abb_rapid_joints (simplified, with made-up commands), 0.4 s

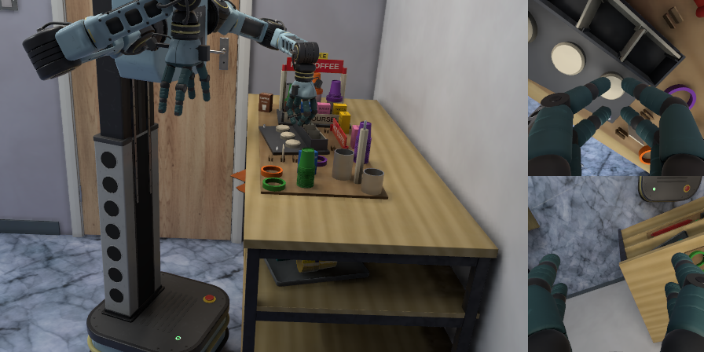R joints -47 80 73 124 99 -115 -63, 319 -411 308, 0 0 -100, 0 100 0, 112, tips 19 -66 131, 19 66 131, -19 66 131, -19 -66 131. L joints 54 62 -66 120 -109 90 31, 401 233 107, 0 0 -100, 91 -40 0, 10, tips 19 13 131, 19 -13 131, -19 -13 131, -19 13 131. Torso joints 777. Base. Camera 857 -1428 619, -30 87 -39, 94 35 6
T_ROB_R: MoveAbsJ [-46.7,80.2,73.1,123.9,99.2,-115.3,-62.6], v10, fine, tool0;
T_ROB_R: g_MoveTo 111.7;
T_ROB_R: Set_thumb [18.6,-65.9,131.1];
T_ROB_R: Set_index [18.6,65.8,131.2];
T_ROB_R: Set_middle [-18.6,65.8,131.2];
T_ROB_R: Set_ring [-18.6,-65.8,131.2];
T_ROB_L: MoveAbsJ [53.8,61.8,-66.2,119.9,-108.8,90.3,30.7], v10, fine, tool0;
T_ROB_L: g_MoveTo 10.0;
T_ROB_L: Set_thumb [18.6,12.9,131.2];
T_ROB_L: Set_index [18.6,-13.3,131.0];
T_ROB_L: Set_middle [-18.6,-13.1,131.1];
T_ROB_L: Set_ring [-18.6,13.1,131.1];
Set_torso [777.1];
Set_base [0.0,0.0,0.0];

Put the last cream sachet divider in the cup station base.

T_ROB_R: Set_thumb [18.6,-65.8,131.2];
T_ROB_R: Set_index [18.6,65.7,131.2];
T_ROB_R: Set_middle [-18.6,65.7,131.2];
T_ROB_R: Set_ring [-18.6,-65.7,131.2];
T_ROB_L: MoveAbsJ [53.4,49.3,-67.0,118.9,-113.2,95.6,63.0], v150, fine, tool0;
T_ROB_L: g_MoveTo 9.9;
T_ROB_L: Set_thumb [18.6,13.2,131.3];
T_ROB_L: Set_index [18.6,-13.1,131.1];
T_ROB_L: Set_middle [-18.6,-12.5,131.5];
T_ROB_L: Set_ring [-18.6,12.9,130.8];
Set_base [0.0,-0.3,0.0];
